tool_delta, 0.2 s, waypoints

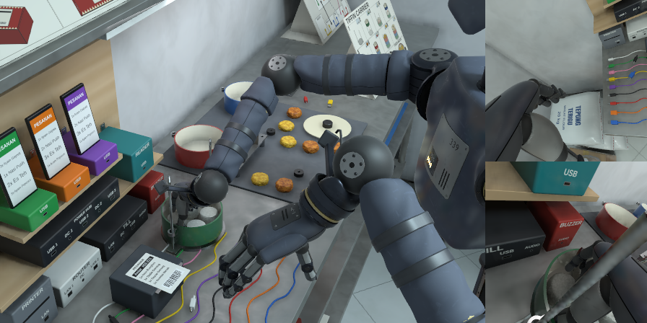R -145 924 1113, -27 96 3, -24 -10 97, 40, tips 15 9 125, 15 84 125, 6 43 74, -10 40 66, -21 39 59. L 49 598 597, 0 100 0, 100 0 9, 96, tips 15 12 123, 21 -106 124, 4 -106 125, -13 -107 122, -28 -104 102. Base. Camera 973, 1 56 83, 100 -2 0

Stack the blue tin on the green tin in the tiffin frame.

R505503480500500500499t500501500i500500500m500500500r500500500l500500500 L500500500
